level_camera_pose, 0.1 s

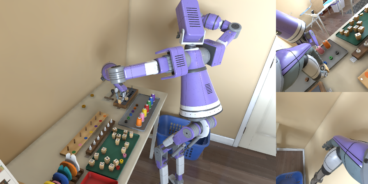R 421 451 1816, 0 100 0, -59 0 80, 96, tips 15 -12 123, 21 106 124, 4 106 125, -13 107 122. L -65 775 1271, 0 100 0, -87 0 49, 8, tips 15 -29 124, 16 -61 126, 7 -45 63, -10 -42 56. Base. Camera 893, 4 48 87, 100 -8 0
R605613704500600500441500580096t500500500i500500500m500500500r500500500 L484694568500600500413500549008t500500500i500500500m500500500r500500500 B500500500

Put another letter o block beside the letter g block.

L484694584500600500410500543000t502483495i503517494
